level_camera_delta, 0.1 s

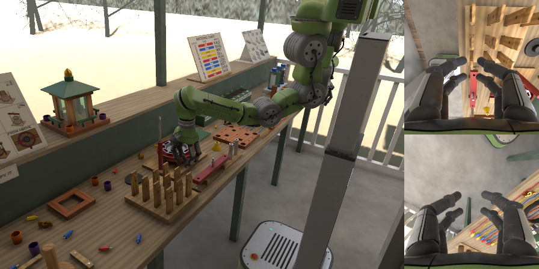R 765 586 1696, 0 100 0, -98 0 -18, 35, tips 18 -26 147, 18 26 147, -18 26 147, -18 -26 147. L -36 581 937, 0 100 -1, -84 1 55, 18, tips 18 17 146, 18 -17 147, -18 -17 147, -18 17 146. Base. Camera 785, 2 44 90, 100 -5 0

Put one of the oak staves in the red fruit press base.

R498499498500500500501t500499500i500500500m500500500r500499500 L498502498500500500501i500499500m500500500r500500500 B497490500
